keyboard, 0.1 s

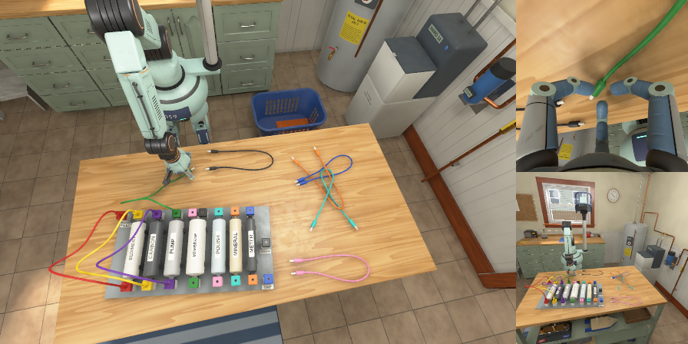R -257 920 449, 10 99 10, -69 0 73, 27, tips 0 -21 133, 19 11 133, -18 11 132. Base. Camera 937, 4 90 44, 100 -4 0

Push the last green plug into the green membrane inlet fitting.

> f2
